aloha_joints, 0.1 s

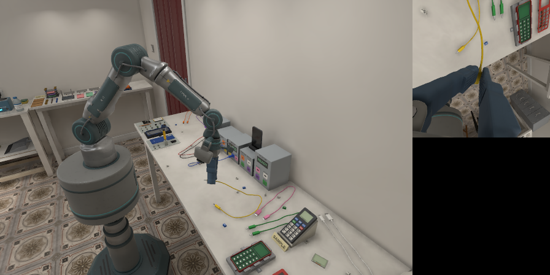R joints 45 36 95 -23 50 -168, 394 -469 179, -20 -23 -95, -64 -71 30, 8. Torso joints 224. Base. Camera 33 -1132 776, 41 78 -47, 87 -49 -5
[0.787, 0.632, 1.655, -0.399, 0.870, -2.929, 0.09, 0.224, 0.000, 0.000, 0.000]

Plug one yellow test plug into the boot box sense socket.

[0.822, 0.597, 1.532, -0.221, 1.063, -2.808, 0.08, 0.224, 0.000, 0.000, 0.000]
